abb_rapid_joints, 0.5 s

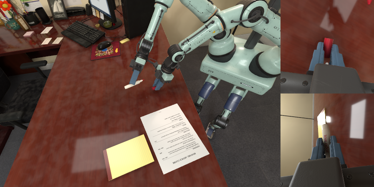R joints 67 24 38 109 -79 -34 90, 450 -386 120, 90 25 -37, -21 -49 -84, 15. L joints -72 69 -38 71 17 33 13, 347 -305 39, 33 -26 -91, -48 -88 7, 17. Torso joints 246. Camera 761 -17 654, -42 -43 -80, -62 78 -10
T_ROB_R: MoveAbsJ [67.1,23.5,37.6,109.0,-79.4,-33.9,89.7], vmax, fine, tool0;
T_ROB_R: g_MoveTo 15.1;
T_ROB_L: MoveAbsJ [-72.2,68.9,-37.9,71.3,16.7,32.9,13.3], vmax, fine, tool0;
T_ROB_L: g_MoveTo 16.7;
Set_torso [245.7];

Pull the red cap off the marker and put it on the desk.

T_ROB_R: MoveAbsJ [65.5,21.9,38.2,110.5,-70.8,-30.3,85.7], vmax, fine, tool0;
T_ROB_R: g_MoveTo 0.3;
T_ROB_L: MoveAbsJ [-74.5,73.7,-40.6,69.3,15.3,33.9,16.9], vmax, fine, tool0;
T_ROB_L: g_MoveTo 0.0;
